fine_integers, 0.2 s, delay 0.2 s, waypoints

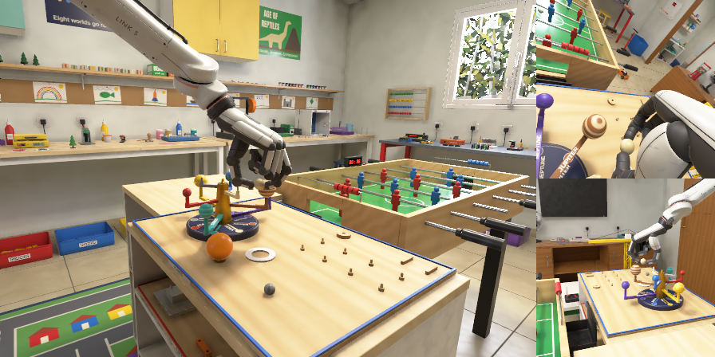R 694 -69 915, 2 0 -100, 79 -61 2, 10, tips 25 44 154, 25 86 156, 9 64 89, -14 60 80, -31 59 72. Base. Camera 292 -677 1101, 56 80 -21, 82 -57 2
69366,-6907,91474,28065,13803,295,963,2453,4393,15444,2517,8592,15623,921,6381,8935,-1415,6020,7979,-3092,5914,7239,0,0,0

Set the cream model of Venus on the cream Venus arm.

66414,-1824,92296,28289,13968,55,0,2516,4932,15280,2613,8034,15400,924,6384,8926,-1435,6056,7937,-3034,5911,7239,-23,52,0
